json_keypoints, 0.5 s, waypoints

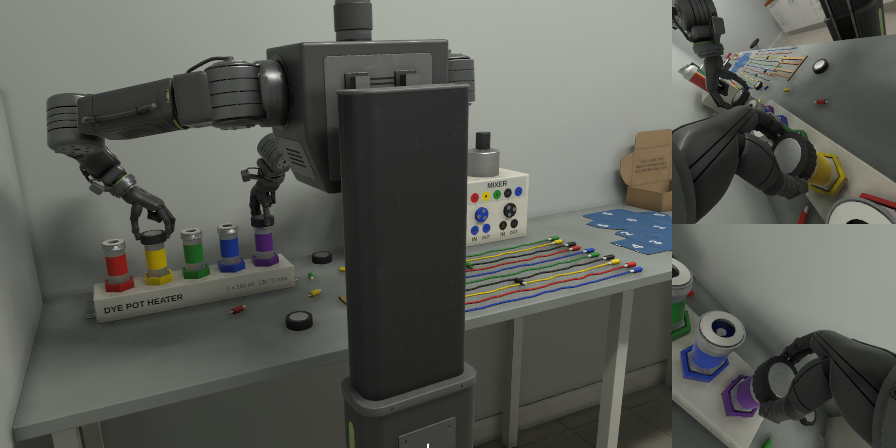R 483 58 178, 0 0 -100, 100 6 0, 54, tips 13 6 104, 20 72 105, 6 72 105, -8 36 47, -18 35 43. L 497 323 176, 0 -1 -100, 32 95 -1, 53, tips 13 -6 105, 20 -72 105, 4 -71 106, -9 -36 47, -18 -35 43. Base. Camera -825 452 528, 88 -40 -27, -43 -90 -4
{"right": {"points": [483.8, 59.0, 297.8, 446.6, 56.3, 177.9, 520.2, 60.6, 177.6], "thumb": [13.5, 5.9, 104.5], "index": [20.1, 72.0, 105.2], "middle": [5.7, 72.3, 105.3], "ring": [-8.4, 36.0, 46.9], "little": [-18.3, 35.2, 42.6]}, "left": {"points": [497.0, 323.4, 295.9, 508.5, 357.3, 175.7, 485.0, 287.8, 176.2], "thumb": [12.6, -6.0, 104.6], "index": [19.8, -72.4, 105.2], "middle": [4.4, -71.5, 105.6], "ring": [-8.6, -35.7, 46.9], "little": [-18.2, -35.0, 42.7]}, "base": [0.0, 0.0, 0.000]}

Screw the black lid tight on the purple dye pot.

{"right": {"points": [483.5, 58.9, 297.9, 440.0, 55.9, 178.1, 526.2, 60.9, 177.8], "thumb": [13.1, -0.2, 104.5], "index": [20.3, 79.7, 105.1], "middle": [5.7, 79.0, 105.3], "ring": [-8.4, 35.0, 47.9], "little": [-18.2, 34.2, 43.6]}, "left": {"points": [496.2, 323.5, 295.9, 509.9, 363.4, 175.6, 481.7, 282.1, 176.2], "thumb": [12.6, 0.6, 104.6], "index": [19.8, -78.7, 105.2], "middle": [4.8, -78.9, 105.6], "ring": [-8.6, -34.2, 48.9], "little": [-18.2, -35.0, 43.7]}, "base": [-0.1, 0.0, 0.000]}
